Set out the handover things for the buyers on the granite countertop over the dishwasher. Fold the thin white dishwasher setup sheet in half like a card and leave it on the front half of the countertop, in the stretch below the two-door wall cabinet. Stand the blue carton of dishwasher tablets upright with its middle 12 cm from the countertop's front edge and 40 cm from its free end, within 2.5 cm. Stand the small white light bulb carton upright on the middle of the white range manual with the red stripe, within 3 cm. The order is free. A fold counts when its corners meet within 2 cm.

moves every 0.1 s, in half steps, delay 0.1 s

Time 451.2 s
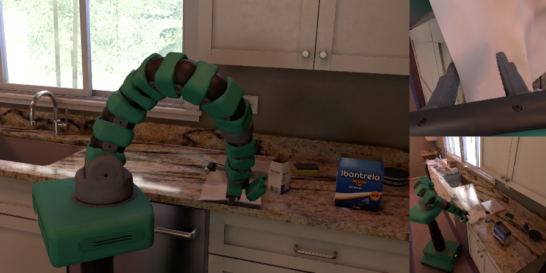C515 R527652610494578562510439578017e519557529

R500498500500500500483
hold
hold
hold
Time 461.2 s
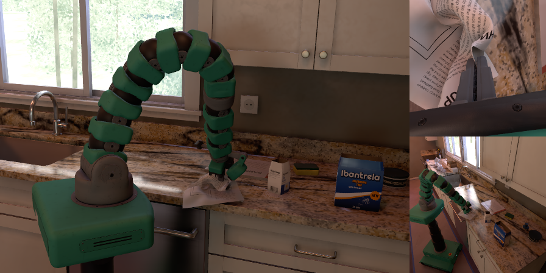C515 R519645629509582556533445577002e514540560

R493514488
hold
hold
R500500500500500500500
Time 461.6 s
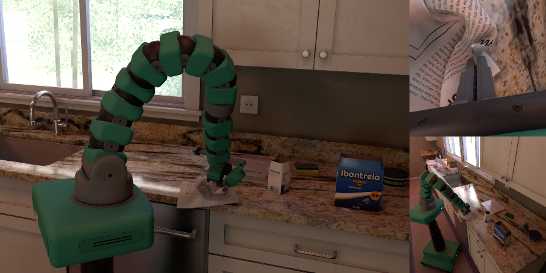C515 R518648627509582556533444576002e515542559

hold
hold
hold
R501484507497500501500
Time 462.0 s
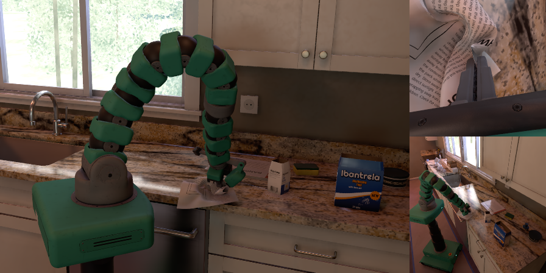C515 R518648627509582557533444576002e515542558

R505468513495500502500
R507454517492498503500
R510446520492498503500
R515442525489498504500
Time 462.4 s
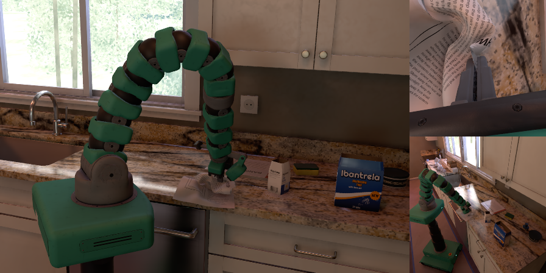C515 R519641629507585553533448579002e511532564

R513446528487498505500
R516452532486498506500
R516456536483498507500e487462560
R519464540481498507500
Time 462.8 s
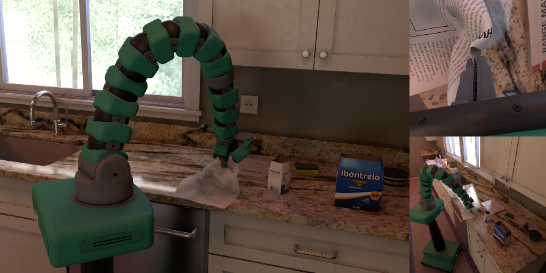C515 R523631635502590544534458584002e507521576

R517472539480498506500
R517474539480498506500
R517474539481498507500
R517476539481498507500
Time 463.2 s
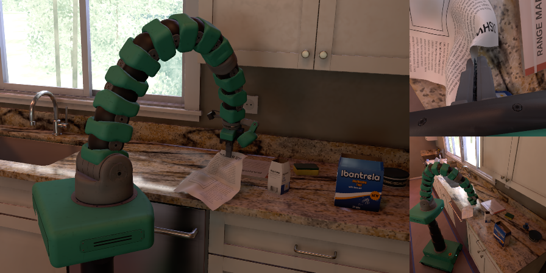C515 R527625644497595530534473590002e505517592

R517476539480498506500
R517476539480498506500
R516476536481498507500
R513480528484498506500
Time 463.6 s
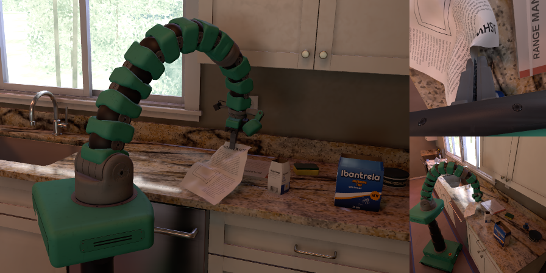C515 R530620651492598517534487593002e505517604

R509486522488498506500
R506490512
hold
hold
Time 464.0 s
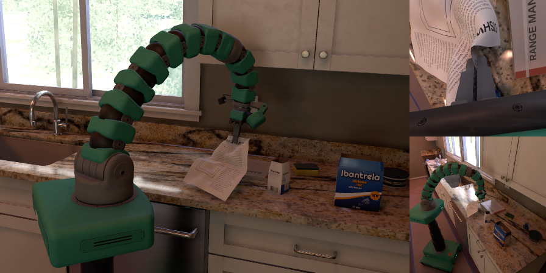C515 R533617656487599508533497594002e506519613

hold
R501498498498500499500
hold
hold
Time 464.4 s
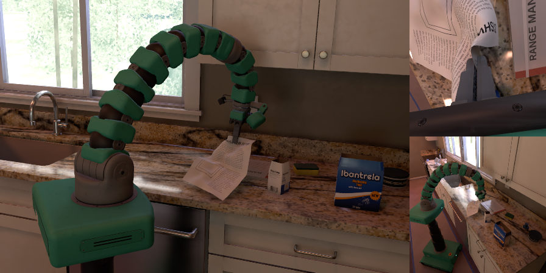C515 R533617656488599507533497594002e506519613

hold
hold
hold
hold
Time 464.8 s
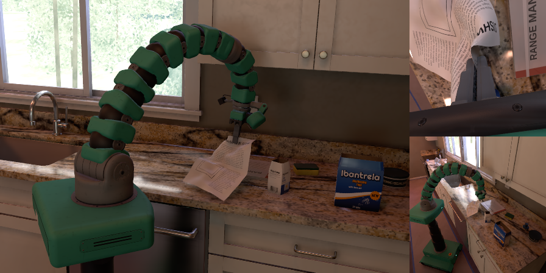C515 R533617656488599507533497594002e506520613

hold
hold
hold
hold
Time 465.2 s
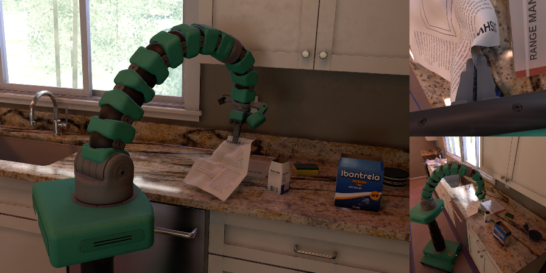C515 R533617656488599507533497594002e506520613

hold
hold
hold
hold
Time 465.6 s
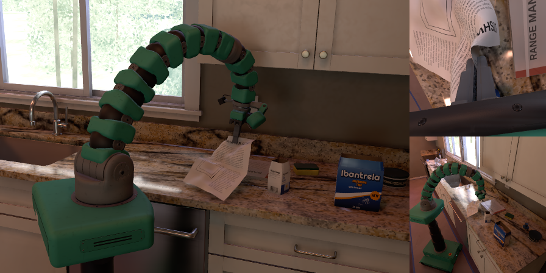C515 R533617656488599507533497594002e506520613

hold
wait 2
R496494498
R489482499500494500500
R481468498499488502500
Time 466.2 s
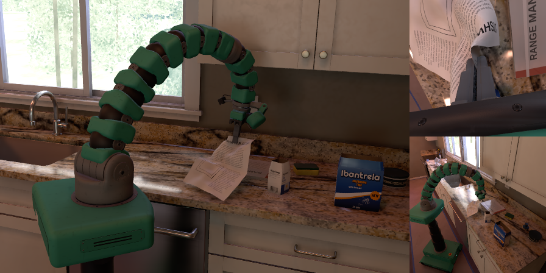C515 R532617656488599507532497595002e505518613

R470450497497482501500
R461436497496476500500
R453432497496472500500
R450438498496472503500
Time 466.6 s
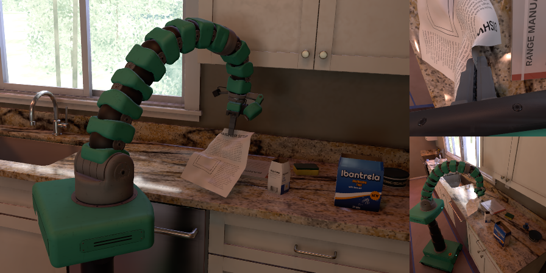C515 R526606655488599504518499598002e498511612

R448448502496472503500
R445458503496470503500
R443466504497470501500
R441472507497470501500
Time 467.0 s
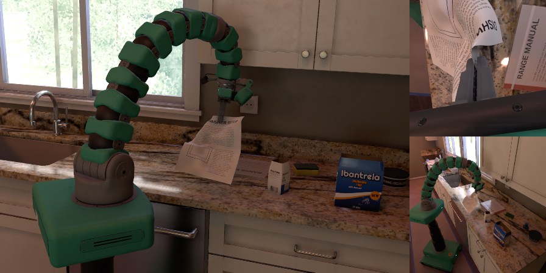C515 R515596656487599499496500600002e489504612

R441478507497470501500
R441484507497470501500
R441486507497472501500
R442484510497472501500
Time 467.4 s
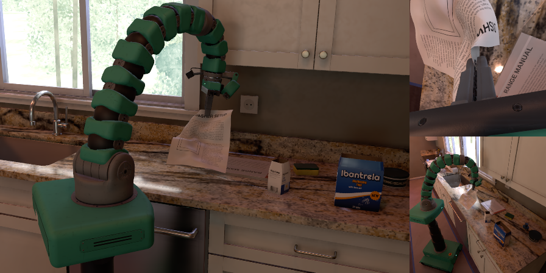C515 R502592658488599495474502597002e480501614

R445484509497472501500
R447486508497474501500
R459488507500480500500
R471490504500486500500
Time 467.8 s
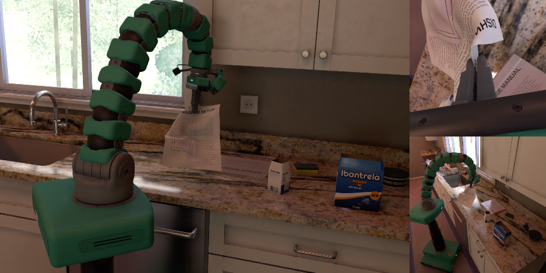C515 R491589659489599490456504590002e472499617

R484494501
hold
hold
hold
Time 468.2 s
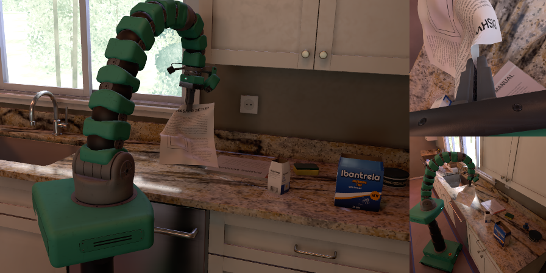C515 R488588660490599490452504588002e471499617

hold
hold
hold
hold
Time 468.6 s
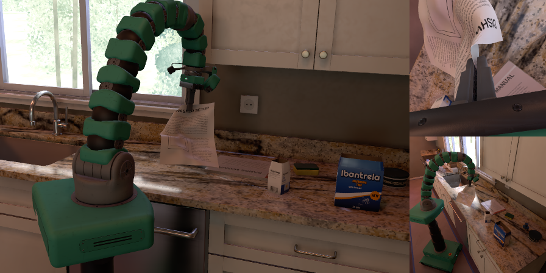C515 R488588660490599490452504588002e471499617

hold
hold
hold
hold
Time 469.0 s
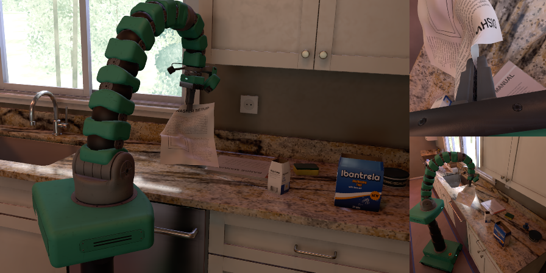C515 R488588660490599490452504588002e471499617

hold
hold
R500500500505498503500
R500502500510498507500
